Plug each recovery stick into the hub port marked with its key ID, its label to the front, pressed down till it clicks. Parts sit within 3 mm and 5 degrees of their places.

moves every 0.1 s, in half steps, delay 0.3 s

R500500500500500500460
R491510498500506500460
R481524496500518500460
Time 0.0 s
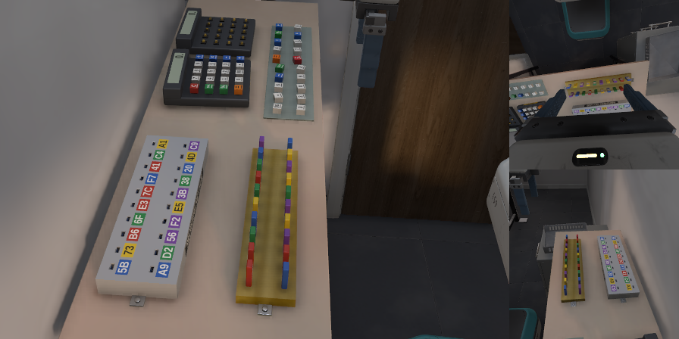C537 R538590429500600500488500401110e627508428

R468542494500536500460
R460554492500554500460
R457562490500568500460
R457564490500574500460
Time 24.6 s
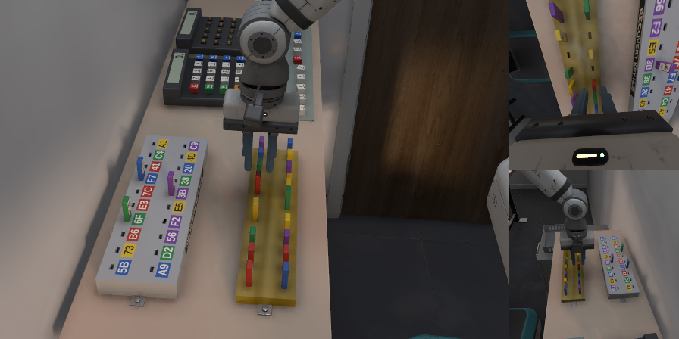C537 R505645442500600500400500507023e574525434

R500504500
R500518500
R500534500
R500540500
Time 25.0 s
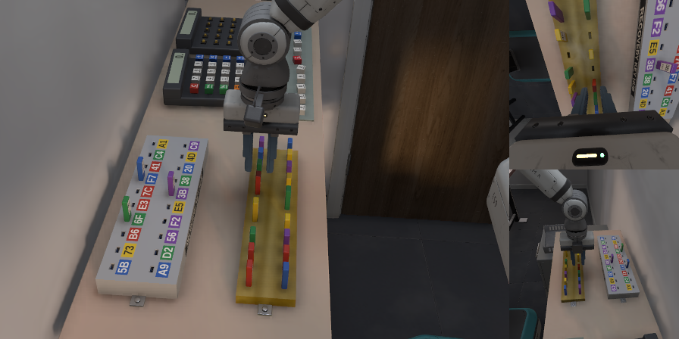C537 R505645442500600500400500507023e573525434

R500534500
R502520500
hold
R500500500
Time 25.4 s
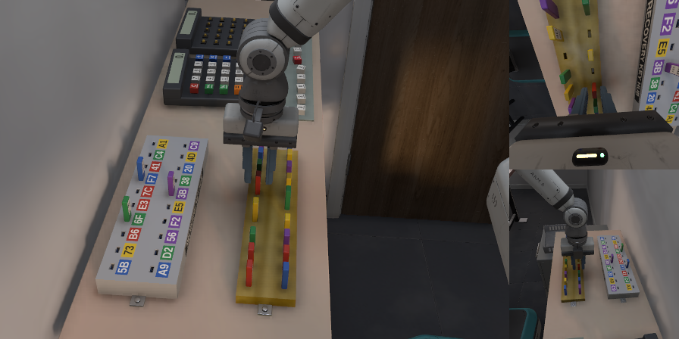C537 R505652442500600500400500507023e570528435

R500498500500500500477
hold
hold
hold
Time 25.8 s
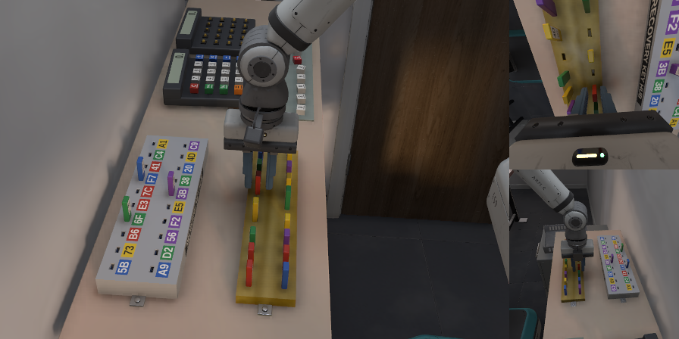C537 R505654442500600500400500507023e569529435

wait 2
R500496500
R500480500
R496460501
R477442507
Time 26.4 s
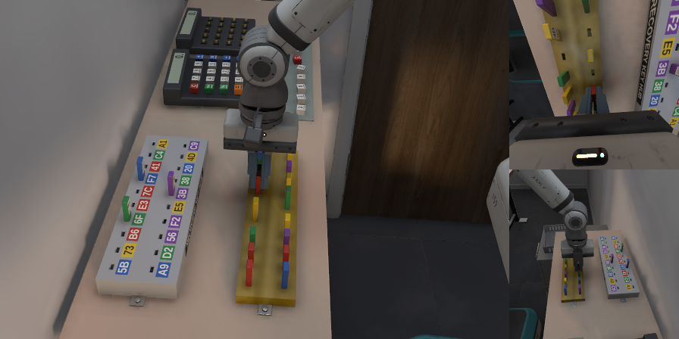C537 R505653442500600500400500507007e569529435

R451438512
R424454520
R409478523
R401494524
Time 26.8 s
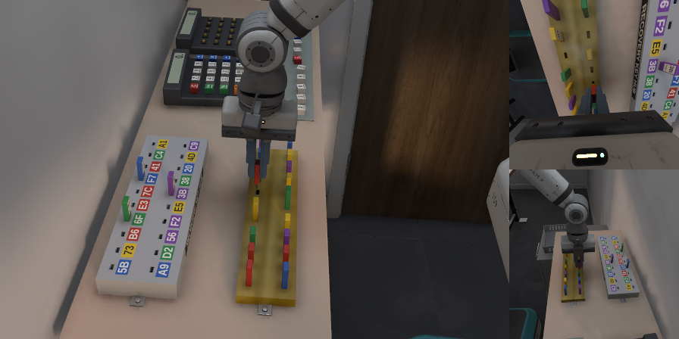C537 R503646443500600500400500507007e572526434

R401498524
R403500524
R407502523
R417506521
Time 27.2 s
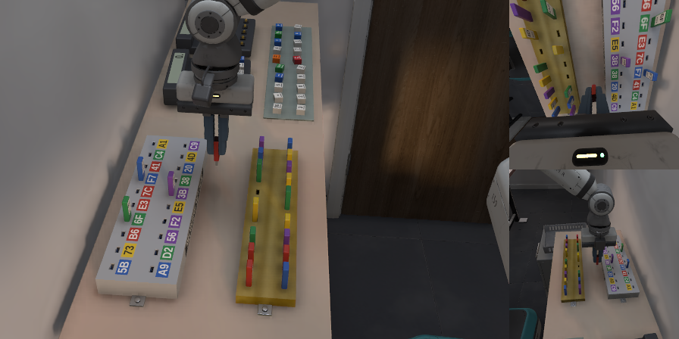C537 R485640447500600500400500507007e563533437

R428510519
R448518515
R465524509
R484522503
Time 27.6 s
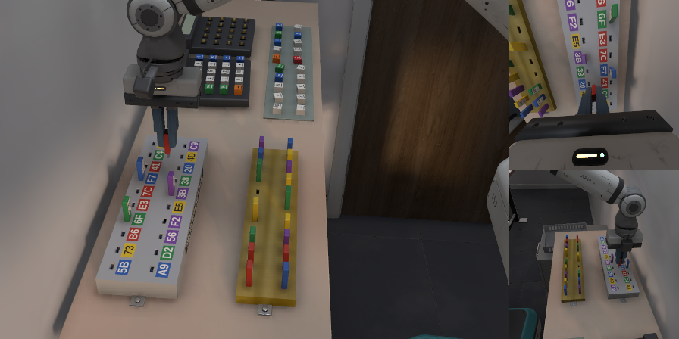C537 R465640452500600500400500507007e550548439

R496518501
hold
R500502500
hold
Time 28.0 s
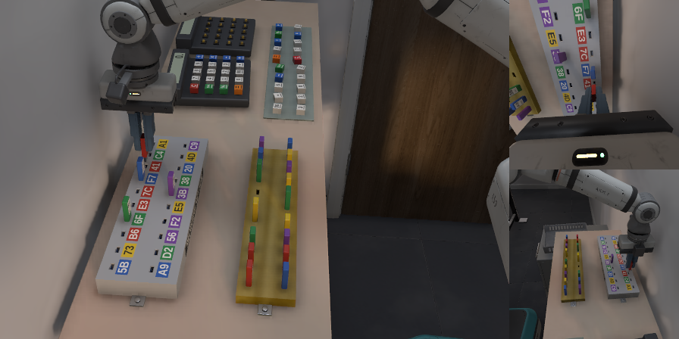C537 R457644454500600500400500507007e544557441

hold
R500508500
R500516500
R500524500
R500524500
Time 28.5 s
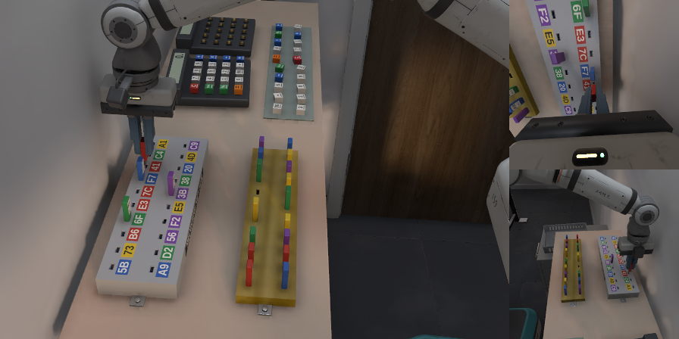C537 R457646454500600500400500507007e544557441

R500528500
R500532500
R498502500
hold
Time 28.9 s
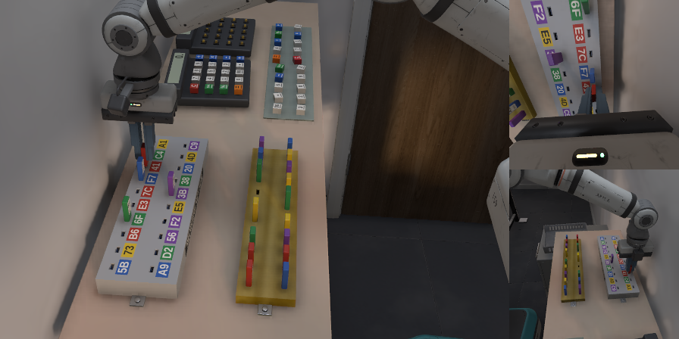C537 R457649454500600500400500507007e543559441

hold
hold
hold
hold
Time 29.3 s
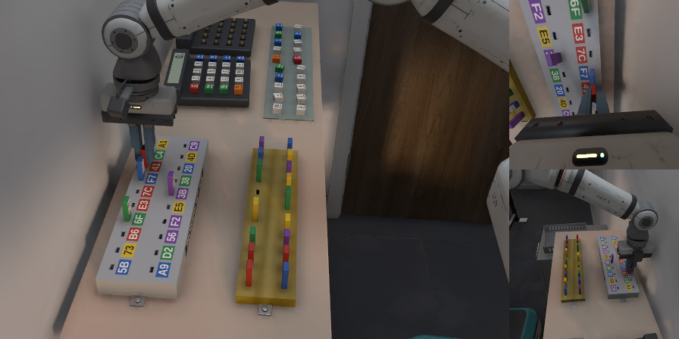C537 R457650454500600500400500507007e543560441

R500500500
R502498500
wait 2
R502498500500500500510
R502500500500500500509
hold
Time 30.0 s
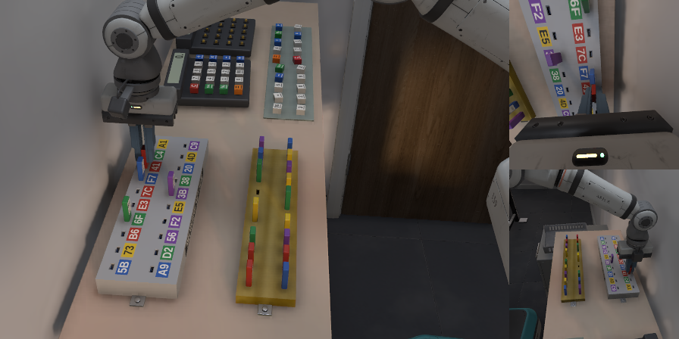C537 R457650454500600500400500507007e543559441

R500500500
hold
R500496500500500500507
R500478500
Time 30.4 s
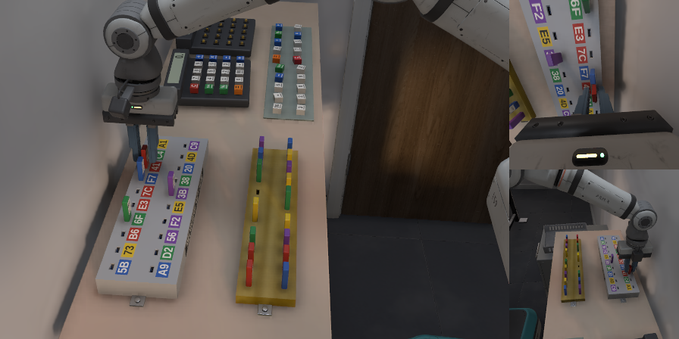C537 R457650454500600500400500507016e543559441

R504454499
R520434498
R544426497
R573446495
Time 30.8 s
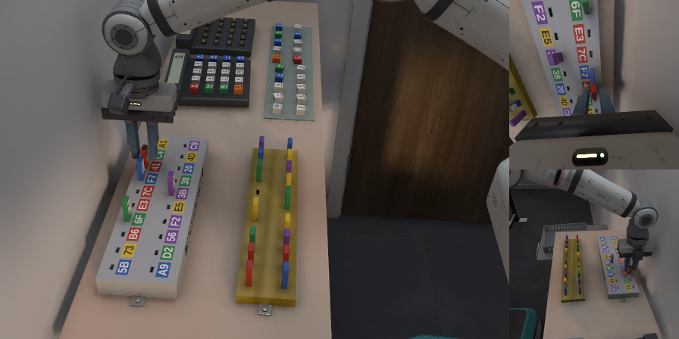C537 R457647454500600500400500507022e543558441

R594476493
R604496491
R607498492
R605500493
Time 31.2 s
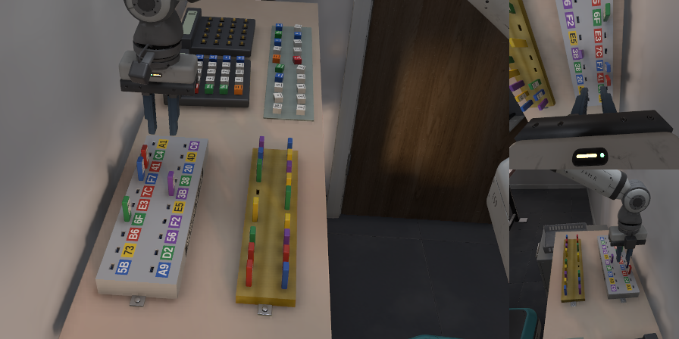C537 R468635453499600500400499507023e552545440

R603506493
R591516494
R574524495
R550534496
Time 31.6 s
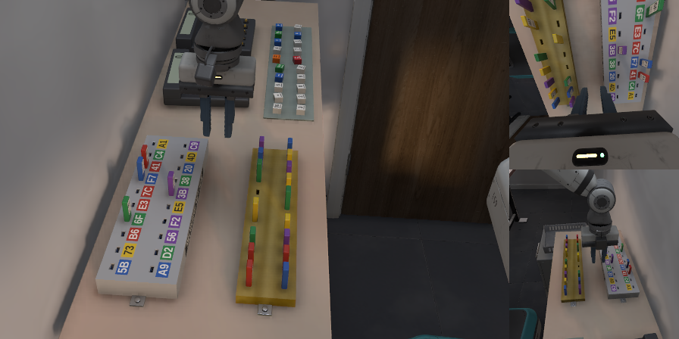C537 R490635451499600500400499507023e567530438

R530538498
R512534500
R504522499
R502510500
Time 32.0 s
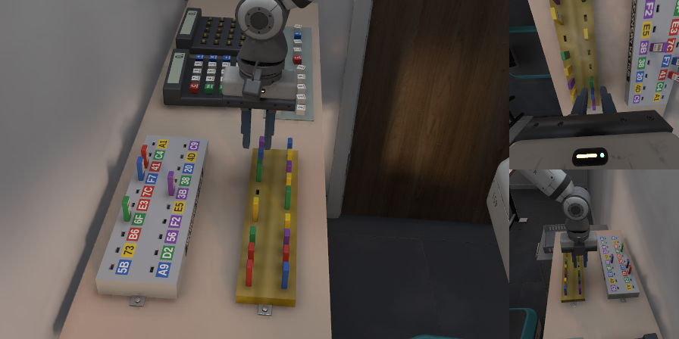C537 R504641451499600500400499507023e575524438

R500502500
hold
hold
R500520498
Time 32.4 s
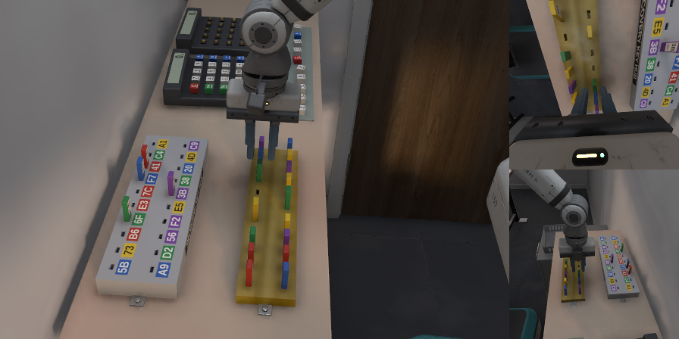C537 R505645451500600500400500507023e574525438

R498538498
R498542500
R500532500500500500477
R502518500
hold
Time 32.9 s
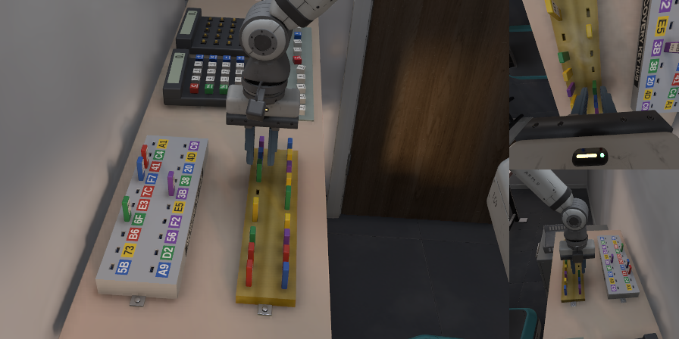C537 R505649450500600500400500507023e571527438

R500500500
hold
hold
R500496500
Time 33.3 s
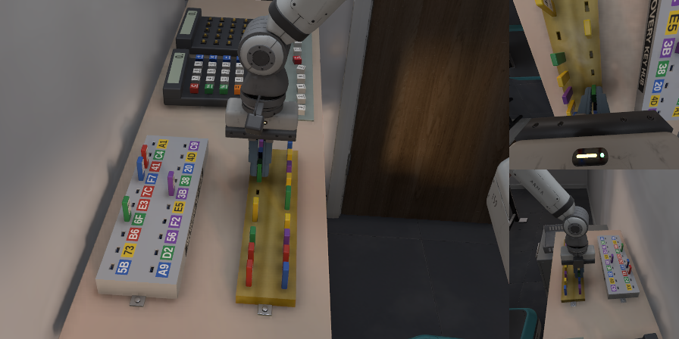C537 R505654450500600500400500507008e569529439

R500484500
R500470500
R498462500500496500500
R494462499500486500500
R485464497500460500500
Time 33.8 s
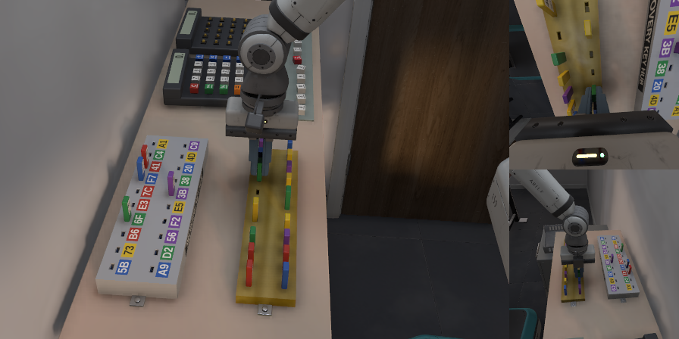C537 R505652450500600500400500507007e569528439

R479470496500434498500
R471476496500412498500
R464484495500400500500
R462488494500394500500
